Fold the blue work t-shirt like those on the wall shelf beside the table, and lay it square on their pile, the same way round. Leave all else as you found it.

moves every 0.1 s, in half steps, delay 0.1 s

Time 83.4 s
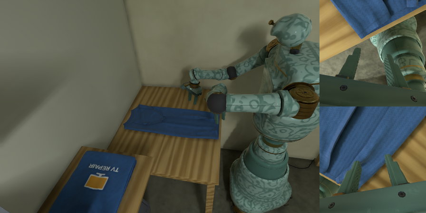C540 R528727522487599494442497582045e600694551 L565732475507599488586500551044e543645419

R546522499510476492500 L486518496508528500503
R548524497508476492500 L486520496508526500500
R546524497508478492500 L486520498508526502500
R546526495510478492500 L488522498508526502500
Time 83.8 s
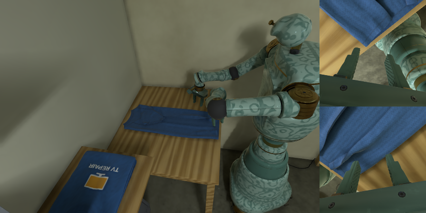C540 R538732522493600500429495570048e605697554 L562736474505600493594498533047e543650415

R546528495510478492500 L490522498508526502500
R546528495508478492500 L488522496508526502500
R544528493508478492500 L488522496508526500500
R544528493508478492500 L490522498508526500500
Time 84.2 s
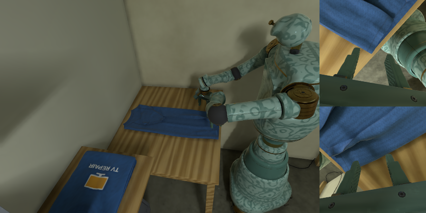C540 R548738521498600506418495557048e609699555 L559741473502600498599498514047e543655411

R542530493508478492500 L492522498508526502500
R542528493508480492500 L492522500508524502500
R540528493508480494503 L494522500508522500500
R538528493508482494500 L494522500508522500500
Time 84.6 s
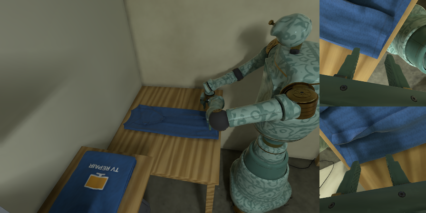C540 R558745519503599513409497542049e614702556 L557747473502600504600499493047e544661406

R538528491508482494500e520516492 L496522500508522502503
R536526491508482494500e520516490 L496520500506520502500
R534524493506484494500 L496518500506518500500
R520514496504490496500 L498510500504512500500
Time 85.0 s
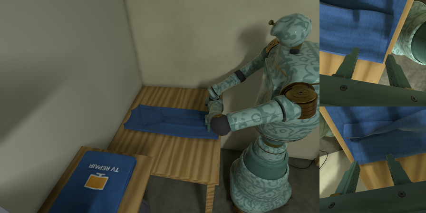C540 R565751518504598519405498530051e617705555 L556751473502600508598500479050e545664404

R508506498
hold
hold
R498506498 L500506500
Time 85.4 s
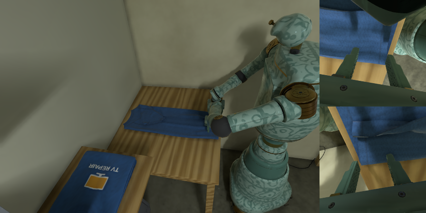C540 R567753517505598521403500526051e618706554 L556752473502599510596500474050e545665403

R496514498 L498514500
R496518498 L498520500
R494518498 L498520502
R494518498498500500500 L498520502
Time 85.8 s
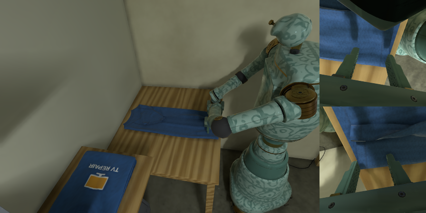C540 R566756517505598521403500526051e619706553 L555756473502599510597500474050e546667404

R496516498 L498518500500498500500
R498508500
R500502500 L500502500
hold
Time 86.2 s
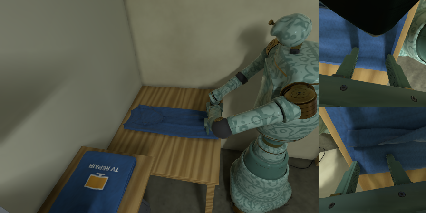C540 R565758516505598520403500526051e619707552 L555759473503599510597500475050e547669404

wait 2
R502502500 L500502500
R502504502 L500504500
R500506502 L502504500
R500504502500502500497 L502504500
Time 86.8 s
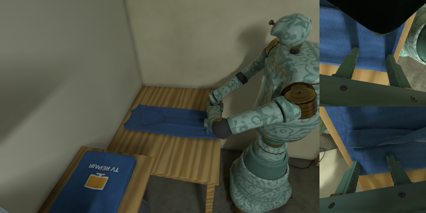C540 R566759517505598520403500526051e619707552 L555759473502599510597500475050e547670404

R500504500 L502504500
R502504500 L500504500
R502506500 L500504500
L500504500
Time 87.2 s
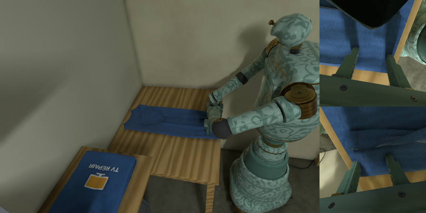C540 R566760517506598520404500527048e619707552 L555760473502599510597500475050e547670405

R502504502 L502504500
R502504502 L502506502
R502504502500500500503 L500506502
L500504500
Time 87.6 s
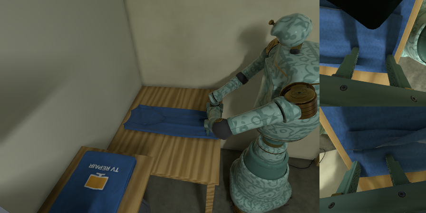C540 R566761517505598519404500527048e619707552 L555762473502599510597500475050e547671405

hold
R500504500502500500497
hold
hold
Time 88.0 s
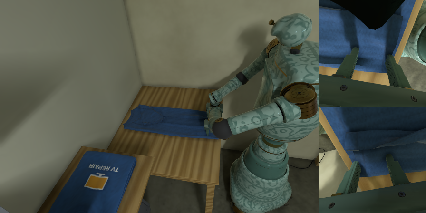C540 R566761517505598520404500527048e619707552 L555762473503599510597500475050e547671405

R502504502
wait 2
R500504502500500500497 L500504500500500500494
L498504502
R496504502500500500494 L496502502500500500496
L494504502
